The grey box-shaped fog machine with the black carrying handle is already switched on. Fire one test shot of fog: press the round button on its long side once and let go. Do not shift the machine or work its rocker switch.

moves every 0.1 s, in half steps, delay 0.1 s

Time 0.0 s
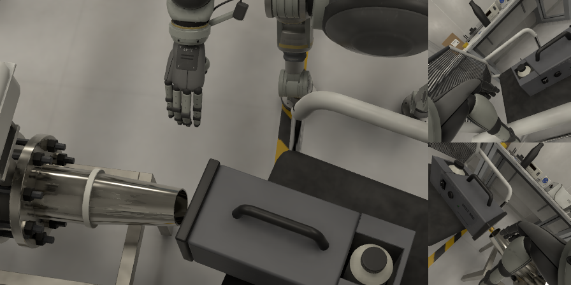C566 R476767392500600500485500401081t513490603i518589604m503590605r489590602l476588586e487730492 L580745364500600500515500599081t513510603i518411604m503411605r489410602l476412586e636741433

hold
Rt506503501i500503499m500501500
Rt531522501i501508497m500508499r500503499
Rt549548489i503521488m500521494r499511496l498504498
Rt543570472i504526481m500528489r497524487l495508494
Rt510575460i504523481m500525486r496526483l492513488
Rt488554469m500518487l492512488
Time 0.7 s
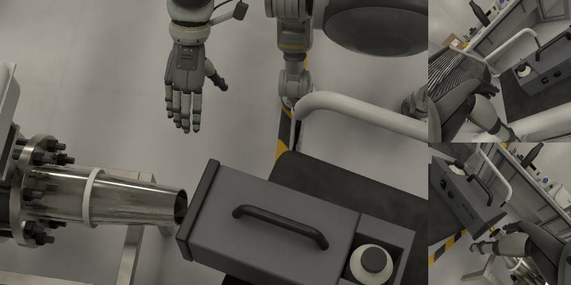C566 R476767392500600500485500401056t567545587i521611591m503614598r488607595l474592583e487730492 L580745364500600500515500599081t513510603i518411604m503411605r489410602l476412586e636741433

Ri501504496m500508493l495506494
Rt491508496i499500500m500501499r500502498l497503497
Rt495495505i494480515m500482511r500491508l499499501
Rt493483510i492451522m500438512r502458517l502481510
Rt485471509i494434516m501417483r505424499l509447506
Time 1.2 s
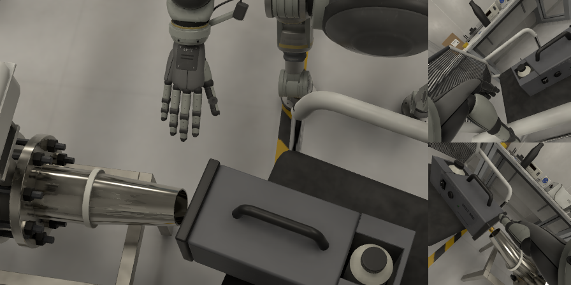C566 R476767392500600500485500401016t549582568i518606595m503615597r486614589l467599577e487730492 L580745364500600500515500599081t513510603i518411604m503411605r489410602l476412586e636741433

Rt475464500i498448505m502436464r506427466l513437481
Rt477470495i500474498m502471466r504458455l510456464
Rt484480495i500494499m501494486l507484469
Rt491489498i500495498m500498494
Rt496497498i500497499m500499495l501500496
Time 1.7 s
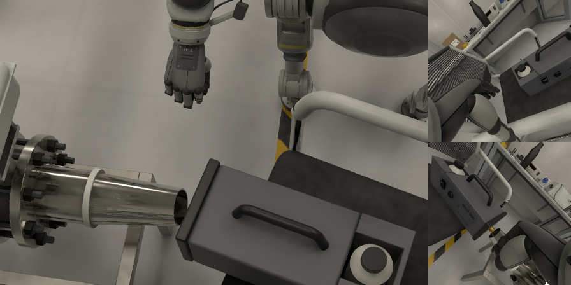C566 R476767392500600500485500401000t521540570i514546606m505537567r492534557l481532553e487730492 L580745364500600500515500599081t513510603i518411604m503411605r489410602l476412586e636741433

R502502498500496502500t499499499i500496499m500500496l500500498
R506502496500488506500t499500499
R510504493499478510500t499499499
R513508491499470514500
R513508489499466516500t499500499
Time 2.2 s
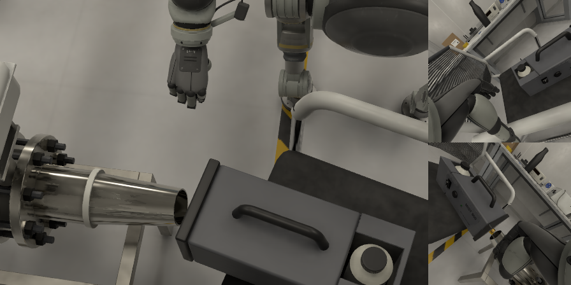C566 R477768391494600499496499400000t518537568i514541605m505537562r492534556l481532550e483728492 L580745364500600500515500599081t513510603i518411604m503411605r489410602l476412586e636741433

R515508487499466516500
R515508489499466516500
R515508489501464516500
R515508489501464516500
R515508489499466516500
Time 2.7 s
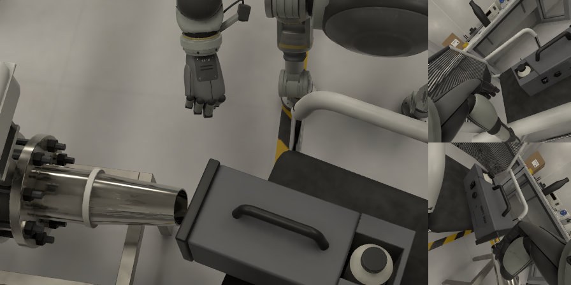C566 R481770387480598495529501404000t517537568i514541605m505537562r492534556l481532550e473724488 L580745364500600500515500599081t513510603i518411604m503411605r489410602l476412586e636741433

R515508489499466516500
R515508489499466516500
R515508489499466514500
R515508491499466514500
R515508491499466516500
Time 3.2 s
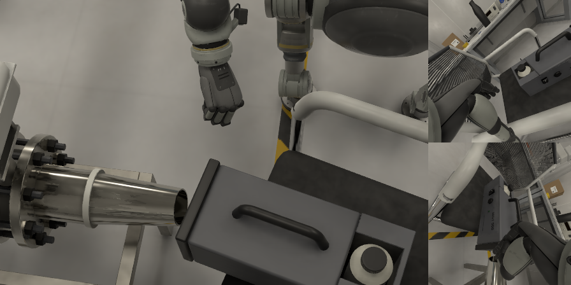C566 R484772384468594486557507418000t517537568i514541605m505537562r492534556l481532550e464720483 L580745364500600500515500599081t513510603i518411604m503411605r489410602l476412586e636741433

R515508489499466516500e478492473
R517508489501466516500e480494471
R517508489501464516500e478492471
R517508489499464516500e478492469
R517508489499466516500
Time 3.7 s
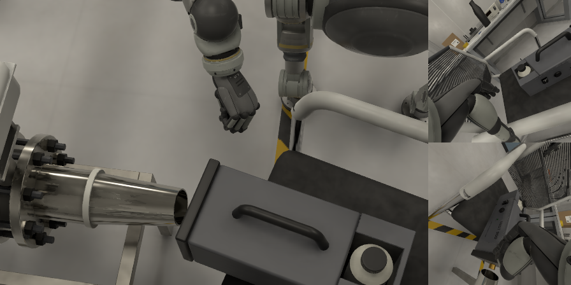C566 R489774381461588474579517441000t517537568i514541605m505537562r492534556l481532550e458718475 L580745364500600500515500599081t513510603i518411604m503411605r489410602l476412586e636741433

R517510489499466516500
R517508489499466516500
R519510489499466516500
R519510489501466516500
R519510489501466516500
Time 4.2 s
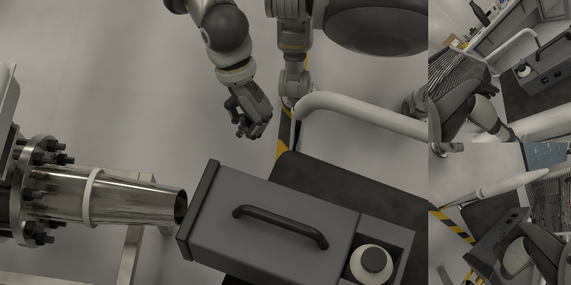C566 R494777377458581460590530468000t517537568i514541605m505537562r492534556l481532550e455718467 L580745364500600500515500599081t513510603i518411604m503411605r489410602l476412586e636741432

R519508489499466514500
R519510489499466514500
R521510487501464516500
R523510487501464516500
R523510487499466516500
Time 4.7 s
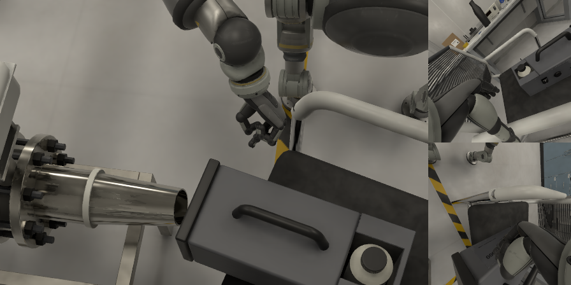C566 R499779373462575446590544498000t517537568i514541605m505537562r492534556l481532550e454718458 L580745364500600500515500599081t513510603i518411604m503411605r489410602l476412586e636741432

R523510489499466516500
R523508487499466516500
R523510487499466516500
R525510486499466516500
R527510484501466516500
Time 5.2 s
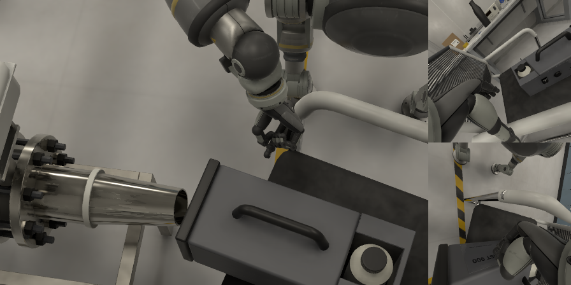C566 R506781370470569434578557525000t517537568i514541605m505537562r492534556l481532550e456720449 L580745364500600500515500599081t513510603i518411604m503411605r489410602l476412586e636741432

R525510484501466516500
R527510484499466516500
R529510486499466516500
R531510484501466516500
R529510484499466516500
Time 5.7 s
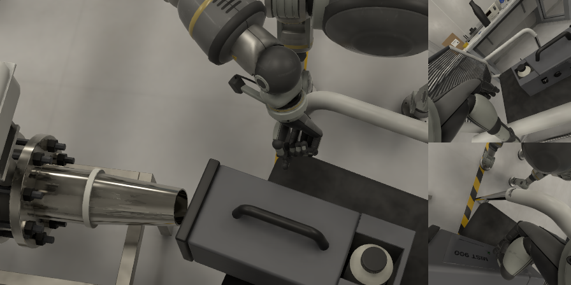C566 R514784365482566427557568547000t517537568i514541605m505537562r492534556l481532550e460723440 L580745364500600500515500599081t513510603i518411604m503411605r489410602l476412586e636741432

R535512482499472512500
R545516477500482508500
R549514475500490504500
R545512479
R529508486
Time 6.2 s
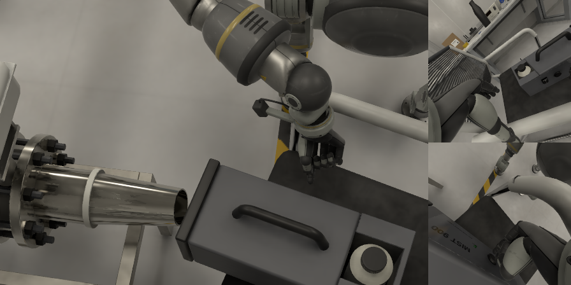C566 R525787359491564424541572556000t517537568i514541605m505537562r492534556l481532550e469727431 L580745364500600500515500599081t513510603i518411604m503411605r489410602l476412586e636741432

hold
R502500498
hold
R500500500
hold
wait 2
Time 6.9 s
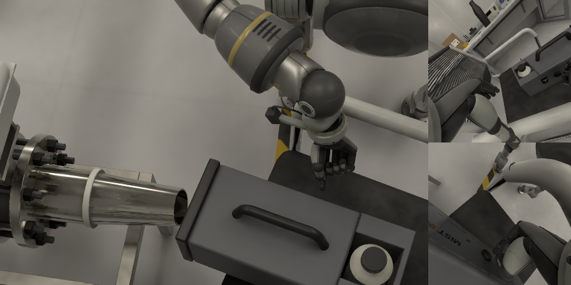C566 R528788358491564424541572556000t517537568i514541605m505537562r492534556l481532550e470728430 L580745364500600500515500599081t513510603i518411604m503411605r489410602l476412586e636741432

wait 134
R504514496
R505526490500502500500
R503528484
R501522480
R497512480
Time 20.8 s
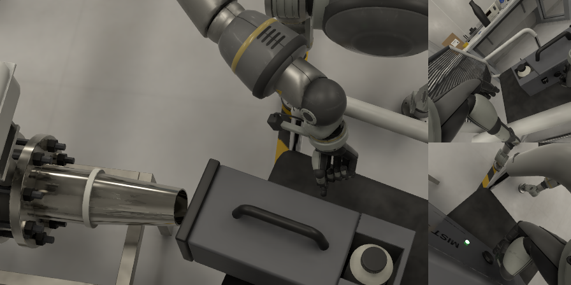C566 R528793356490564424542572555000t517537568i514541605m505537562r492534556l481532550e474729428 L580745364500600500515500599081t513510603i518411604m503411605r489410602l476412586e636741432

R495504482
R495500486
R495500490
hold
R498500494i500499500
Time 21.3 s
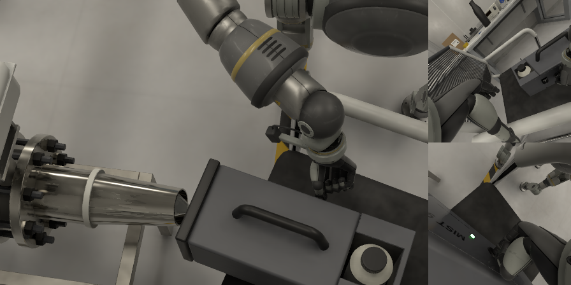C566 R527794352490564424542572556000t517537568i514541605m505537562r492534556l481532550e474729427 L580745364500600500515500599081t513510603i518411604m503411605r489410602l476412586e636741432

hold
Ri500498499
hold
hold
R502500506i500497499
R507496518
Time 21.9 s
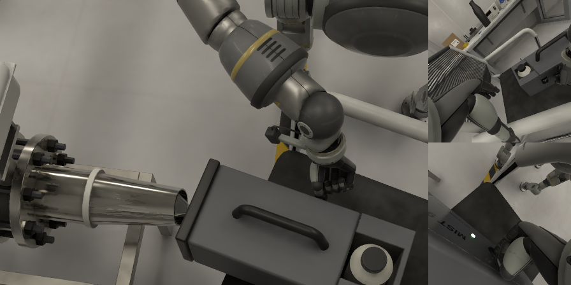C566 R527794352490564424542572556000t517537568i514542605m505537562r492534556l481532550e474729427 L580745364500600500515500599081t513510603i518411604m503411605r489410602l476412586e636741432

R503478524i501497499e493500518
R500454526
R493426524i500500501
R487406521i499502501
R483394515
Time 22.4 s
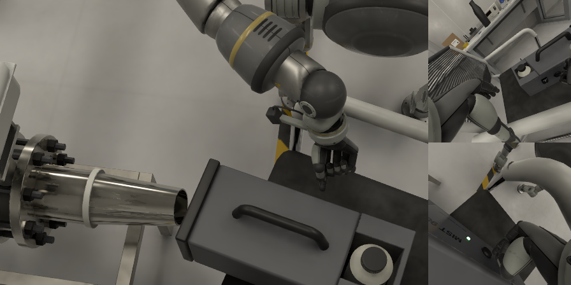C566 R527782358490564424542572555000t517537568i515540604m505537562r492534556l481532550e468726431 L580745364500600500515500599081t513510603i518411604m503411605r489410602l476412586e636740433

R483394515
R481394513
R481398511
R485412509
R488432507
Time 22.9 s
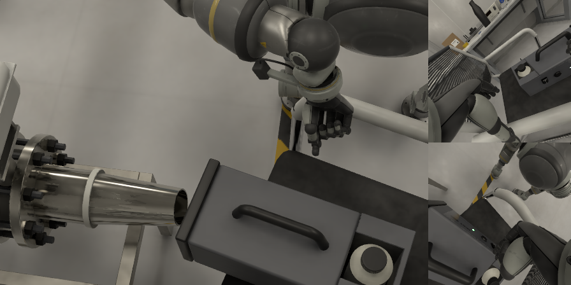C566 R522754362491564424542572555000t517537568i514541605m505537562r492534556l481532550e459717428 L580745364500600500515500599081t513510603i518411604m503411605r489410602l476412586e636740433

R492462504
hold
hold
hold
hold
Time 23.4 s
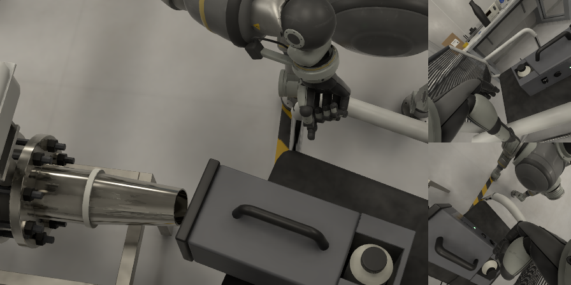C566 R521747363490564424542572555000t517537568i514541605m505537562r492534556l481532550e457715428 L580745364500600500515500599081t513510603i518411604m503411605r489410602l476412586e636740433

hold
hold
hold
hold
hold
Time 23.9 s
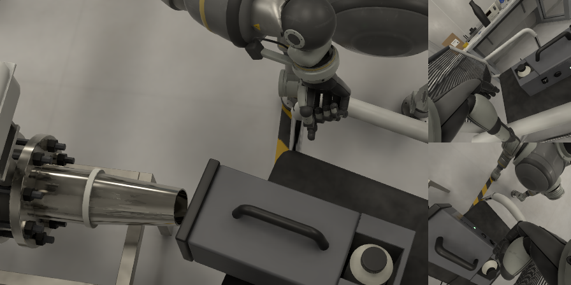C566 R521747363490564424542572555000t517537568i514541605m505537562r492534556l481532550e458715428 L580745364500600500515500599081t513510603i518411604m503411605r489410602l476412586e636740433

done
